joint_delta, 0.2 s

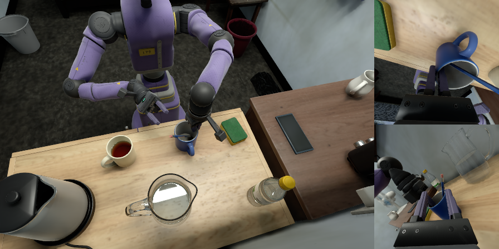R joints 60 43 -74 129 -40 -58 125, 443 -33 132, 91 35 21, 41 -71 -57, 36. L joints 116 15 -104 55 108 -91 55, 486 77 88, 0 -1 -100, 26 -96 1, 6. Torso joints 218. Camera 773 -64 667, -46 17 -87, 26 96 6

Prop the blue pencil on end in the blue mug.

R508520512556535473468500 L499498499497500499499494
